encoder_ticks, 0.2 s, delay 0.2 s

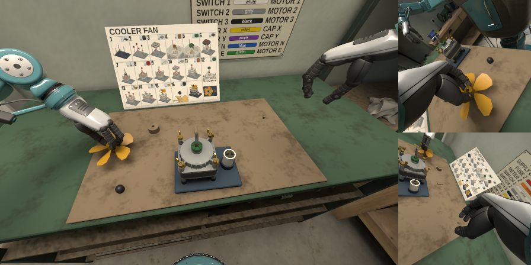R joints 136 71 -100 108 111 -70 -7, 499 -288 202, 0 0 -100, 71 71 0, 24, tips 15 28 125, 23 66 126, 6 67 126. L joints 104 67 -87 104 124 -76 -65, 456 259 70, 0 0 -100, 17 99 0, 14, tips 15 -31 124, 25 -60 125, 7 -61 125. Torso joints 190. Base. Head 0 48. Camera 199 0 401, 67 0 -74, 0 -100 0
3601,2857,910,3281,3309,1255,1973,24,15,28,125,23,66,126,6,67,126,3227,2807,1063,3235,3459,1180,1303,14,15,-31,124,25,-60,125,7,-61,125,190,0,0,2048,2048,2595

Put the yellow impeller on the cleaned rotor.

3601,2857,910,3281,3310,1255,1973,24,15,27,125,23,66,126,6,67,126,3347,2760,1084,3302,3474,1195,1543,0,16,-47,119,23,-53,123,6,-54,122,190,0,0,2048,2048,2595
